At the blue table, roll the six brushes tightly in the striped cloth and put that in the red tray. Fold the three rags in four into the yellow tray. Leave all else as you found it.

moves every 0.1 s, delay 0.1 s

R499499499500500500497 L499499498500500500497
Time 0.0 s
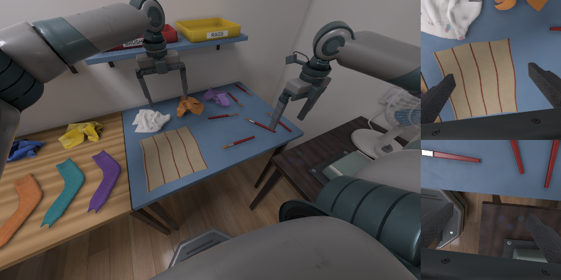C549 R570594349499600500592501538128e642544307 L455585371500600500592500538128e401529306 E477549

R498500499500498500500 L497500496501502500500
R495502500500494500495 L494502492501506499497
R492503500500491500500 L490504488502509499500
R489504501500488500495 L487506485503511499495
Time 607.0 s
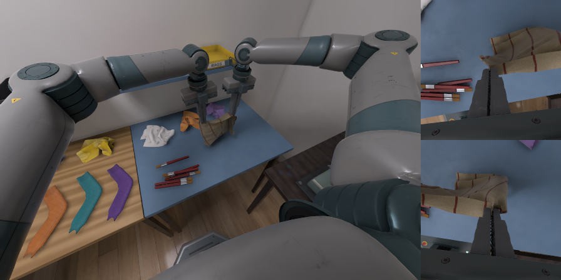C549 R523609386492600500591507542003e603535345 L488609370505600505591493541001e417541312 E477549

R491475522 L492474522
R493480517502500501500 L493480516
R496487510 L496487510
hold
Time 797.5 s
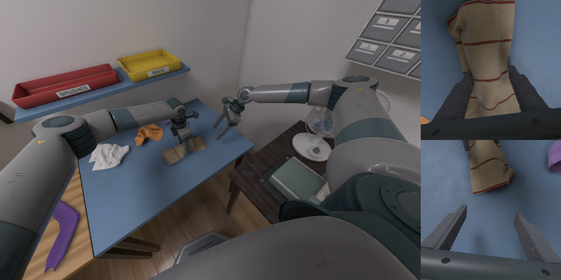C549 R504645385448585494487499599083e606561345 L461657367500600500556500417061e403569307 E477549

R492496503500506498500 L500479499
R492497503500506497497 L499483499
R491497503501507497500 L498488499500499500500
R491497503501508496497 L497490499500497500500
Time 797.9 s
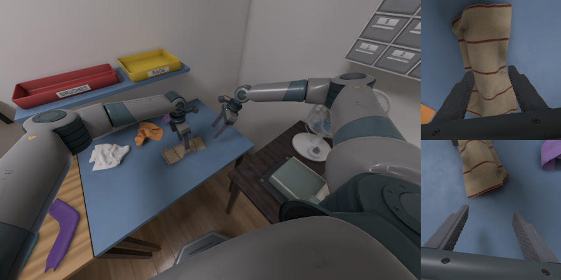C549 R501644387450587498494499600077e604560346 L461650367500600500556500417061e402565308 E477549

R490496504500509496500 L495492499500493500500
R489496504500510495497 L493492499500490500497
R489497504499511494500 L490493499500487500500
R489497504500511494497 L488494499500484500500
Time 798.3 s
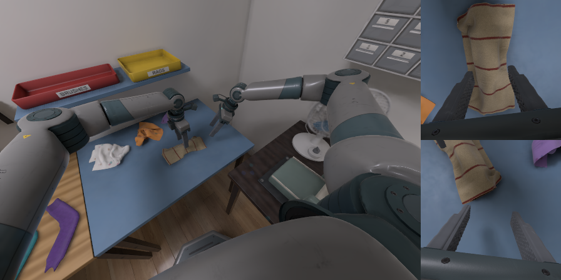C549 R497643388455589503505499600071e599558349 L460647367500600500562500422058e400564307 E477549

R488497504499512494500 L487495499500482500500e493496497
R489497503499513493497 L487495499500481500497
R488497503499514493500e473489512 L486495499500479500500
R488497503499514493500 L485496499500478500500
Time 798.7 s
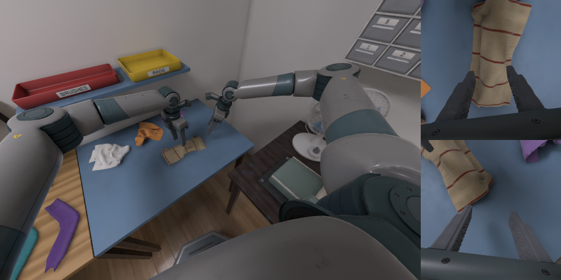C549 R494643390463592508520500598065e593555352 L455645367500600500577500437055e398562306 E477549

R488498503499513493500 L485496499500478500500
R487498503499513494495 L486496500501479500497
R487498502498513494500 L486497500501480500500
R488498501498512495500 L487498500500481500500
